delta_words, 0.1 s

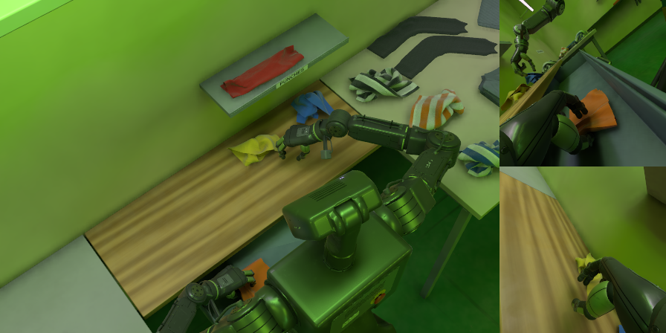R 54 1565 1073, -16 99 2, -97 -16 20, 34, tips 15 23 124, 24 71 125, 6 71 125, -10 40 66, -21 39 60. L -106 1740 703, 24 95 19, -75 31 -59, 37, tips 15 -21 124, 24 -73 125, 6 -72 125, -10 -41 64, -21 -39 59. Base. Camera 2433, -4 83 55, 100 5 0

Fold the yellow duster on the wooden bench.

R up 1 open 1t500500500i500500500m500500500r500500500l500500500 L up 1 open 1t500500500i500499500m500500500r500501501l500500499 B500500500
